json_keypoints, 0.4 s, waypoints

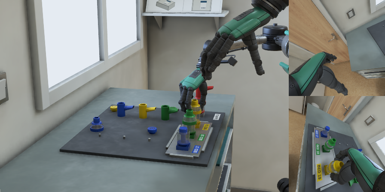R 400 -269 80, 0 -1 -100, 85 53 -1, 40, tips 15 19 124, 24 74 125, 7 73 125, -10 40 63, -21 39 57. L 422 265 336, -1 0 -100, -100 -3 1, 96, tips 15 12 123, 21 -106 124, 4 -106 125, -13 -107 122, -28 -104 102. Base. Camera 678 1174 553, -7 -96 -28, -100 8 -2
{"right": {"points": [399.8, -267.8, 200.2, 374.3, -284.4, 80.3, 424.9, -252.9, 80.0], "thumb": [15.3, 19.1, 124.1], "index": [23.6, 74.0, 125.3], "middle": [6.5, 73.4, 125.1], "ring": [-9.6, 40.4, 63.2], "little": [-21.2, 39.3, 56.6]}, "left": {"points": [422.7, 265.4, 456.2, 363.6, 263.7, 336.7, 479.6, 267.2, 335.6], "thumb": [15.1, 12.0, 123.1], "index": [21.1, -105.7, 124.2], "middle": [4.0, -106.2, 125.3], "ring": [-12.5, -106.9, 121.6], "little": [-28.1, -104.4, 102.2]}, "base": [0.0, 0.0, 0.000]}

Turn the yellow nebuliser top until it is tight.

{"right": {"points": [399.2, -268.3, 198.9, 377.5, -275.8, 79.0, 419.9, -262.3, 78.8], "thumb": [15.3, 34.0, 122.0], "index": [22.7, 66.7, 124.3], "middle": [6.5, 65.5, 123.0], "ring": [-9.6, 40.4, 58.5], "little": [-20.8, 39.9, 53.4]}, "left": {"points": [422.8, 265.6, 456.1, 363.7, 263.8, 336.6, 479.6, 267.3, 335.5]}}
